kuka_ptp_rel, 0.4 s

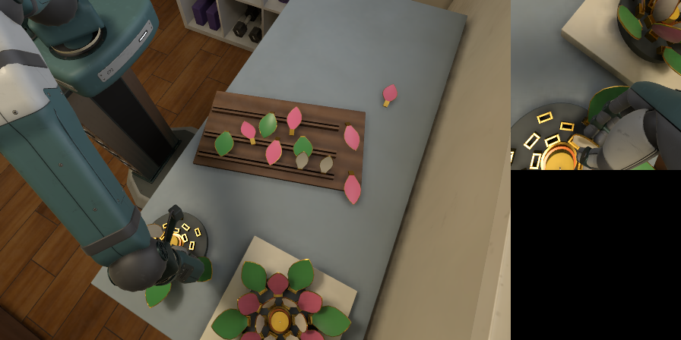R joints 36 55 80 45 -26, 498 -314 92, -59 10 -80, 79 -13 -60, 14, tips 15 32 124, 21 61 125, 4 62 125. Torso joints 686. Base. Camera 702 -266 710, -21 32 -92, 89 46 -4

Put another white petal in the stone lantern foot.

PTP_REL {A1 -2.00, A2 -5.17, A3 0.70, A4 4.42, A5 -2.51}
GRIP(18.1)
